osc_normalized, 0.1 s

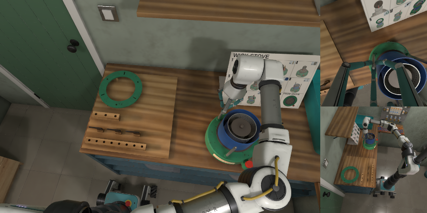R 541 -528 1068, 0 0 -100, -74 -67 0, 9, tips 0 -10 200, 9 6 201, -10 6 200. Base. Camera 109 -331 1893, 44 10 -89, 14 -99 -4

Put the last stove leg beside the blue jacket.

[0.000, 0.000, 0.000, 0.000, 0.000, 0.000, 0.84, 0.000, 0.000, 0.000, 0.009, 0.005, 0.005, -0.009, 0.005, 0.005, 0.000, 0.000, 0.000]
